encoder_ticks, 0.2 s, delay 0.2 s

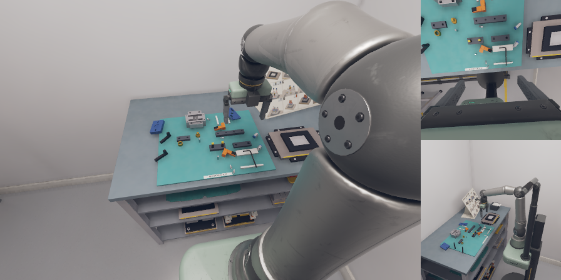R joints 30 0 25 110 0 71 -5, 425 -37 274, 0 0 -100, 0 -100 0, 110. Torso joints 531. Base. Head -9 49. Camera 10 138 660, 65 -10 -75, -15 -99 0
2391,2044,2329,3298,2047,2851,1987,110,531,0,0,2048,1949,2602

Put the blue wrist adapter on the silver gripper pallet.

2347,2062,2363,3305,2041,2827,2067,110,531,0,0,2048,1948,2602
